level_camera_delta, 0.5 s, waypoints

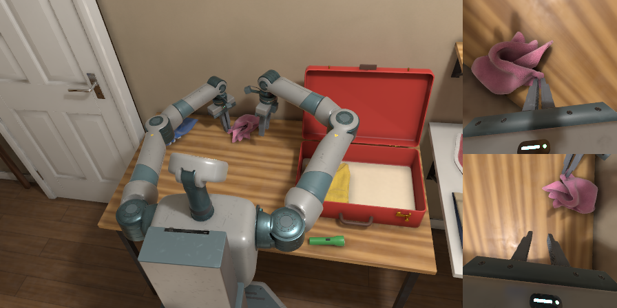R 9 1159 1250, -14 99 2, 44 4 90, 40. L -166 1274 1406, 6 100 1, -78 5 -63, 7. Base. Camera 2050, -8 72 69, 99 11 0

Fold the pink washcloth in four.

R500500500 L502504502500500500495 B500500500
